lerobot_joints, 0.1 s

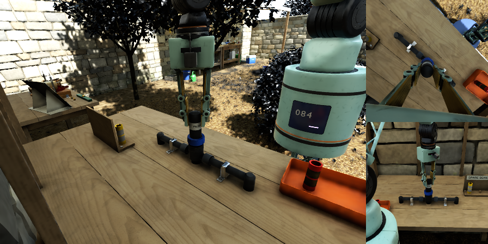R joints 26 35 132 0 14 -59, 530 -245 172, 0 0 -100, -56 83 0, 40. Torso joints 241. Camera 944 116 411, -64 -65 -42, -69 72 -5
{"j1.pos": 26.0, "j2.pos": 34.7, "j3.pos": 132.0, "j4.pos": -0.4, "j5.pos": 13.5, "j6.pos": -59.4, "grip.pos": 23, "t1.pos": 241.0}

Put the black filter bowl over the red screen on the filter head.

{"j1.pos": 26.0, "j2.pos": 36.1, "j3.pos": 132.5, "j4.pos": -0.6, "j5.pos": 11.4, "j6.pos": -59.3, "grip.pos": 18, "t1.pos": 241.0}
